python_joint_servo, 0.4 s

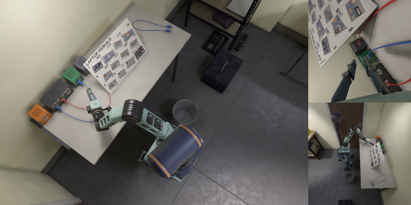R joints -13 27 11 124 64 -66 -106, 620 7 110, 82 -52 -24, -7 32 -94, 28. Torso joints 234. Base. Camera -42 269 1501, 18 -28 -94, -85 -53 0
arm.servo_j([-0.229, 0.472, 0.198, 2.169, 1.120, -1.150, -1.843])
arm.gripper.move(0.028)
torso.move(0.234)
base.move(0.000, 0.000, 0.000)

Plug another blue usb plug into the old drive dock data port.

arm.servo_j([-0.234, 0.317, 0.222, 2.269, 1.454, -1.165, -1.946])
